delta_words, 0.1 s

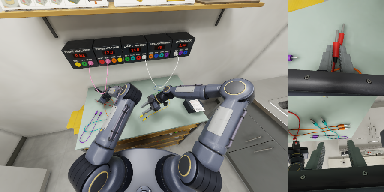R -5 596 371, -76 61 -20, 26 0 -97, 42. L -397 696 529, -67 72 18, 26 0 96, 12. Base. Head 0 50. Camera 741, 0 77 64, 100 0 0

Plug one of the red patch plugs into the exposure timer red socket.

R right 0 L right 13 up 7 near 53 cw 3 tipleft 1 close 12 B500500500
